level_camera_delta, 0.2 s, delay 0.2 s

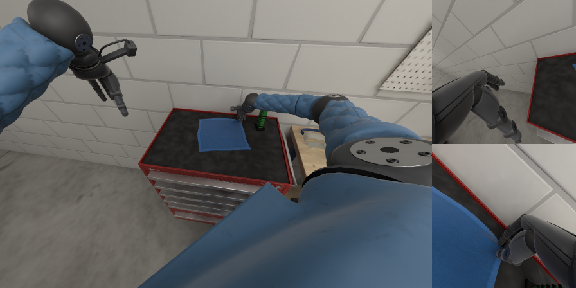R 144 540 689, -1 100 3, -4 -3 100, 9, tips 16 33 124, 25 59 125, 6 58 125, -13 55 122. L -295 241 389, 0 100 0, 59 0 -81, 96, tips 17 13 122, 29 -106 123, 6 -107 125, -18 -107 121. Camera 558, 0 74 67, 100 0 0

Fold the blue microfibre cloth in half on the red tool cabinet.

R501503499500500500491t501509500i499489499m500491499r500492500 L500500500500500500500
